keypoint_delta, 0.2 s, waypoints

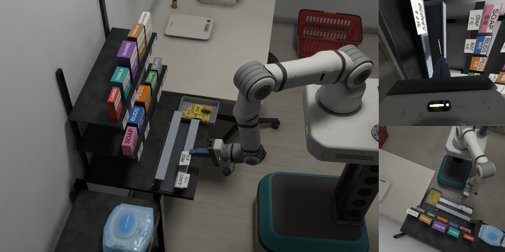R 12 1378 1045, -94 26 21, -26 -96 0, 0. Camera 1446, 0 76 65, 100 0 0

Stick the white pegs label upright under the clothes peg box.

R488474536490472494495471497
